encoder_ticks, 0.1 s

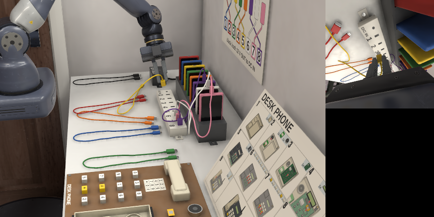R joints -12 48 85 -39 53 -46, 553 -9 907, 12 -49 -87, 98 -7 18, 15. Torso joints 532. Base. Camera 312 -1496 1535, 14 88 -44, 99 -17 -1
1911,2595,3014,1607,2652,1529,15,532,0,0,2048

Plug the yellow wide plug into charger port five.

1908,2649,2975,1508,2733,1514,0,532,0,0,2048
